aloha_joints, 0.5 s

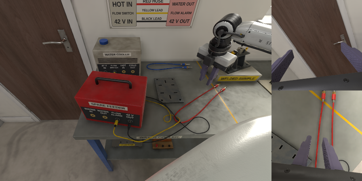R joints 104 90 -103 103 -102 93 101, 369 -555 971, 1 -21 -98, -100 -3 0, 30. L joints 79 70 -11 137 -108 90 28, 423 291 1395, 98 -13 -15, -17 -93 -31, 128. Torso joints 394. Base. Head -29 46. Camera 140 -39 1364, 61 -34 -72, -48 -87 0
[1.378, 1.227, -0.187, 2.391, -1.882, 1.575, 0.488, 1.00, 1.811, 1.569, -1.795, 1.805, -1.777, 1.628, 1.768, 0.23, 0.394, 0.000, 0.000, 0.000, -0.506, 0.803]

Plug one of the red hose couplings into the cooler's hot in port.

[1.379, 1.226, -0.188, 2.391, -1.882, 1.576, 0.488, 1.00, 1.699, 1.596, -1.807, 1.514, -1.866, 1.425, 1.478, 0.23, 0.394, 0.000, 0.000, 0.000, -0.506, 0.803]
